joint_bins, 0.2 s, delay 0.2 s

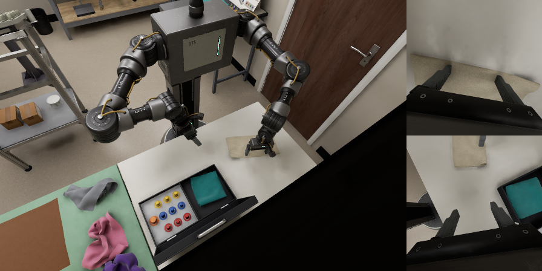R joints 85 47 -96 143 -64 -26 101, 389 -172 971, 24 38 -89, 96 -24 16, 72. L joints 84 9 -110 74 -68 0 134, 559 104 854, 0 0 -100, -38 -93 0, 100. Torso joints 790. Base. Camera 865 -448 1835, -46 30 -84, 49 87 5

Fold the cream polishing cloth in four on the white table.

128 128 128 128 128 128 128 167 128 125 127 126 129 129 121 232 128 128 128 128
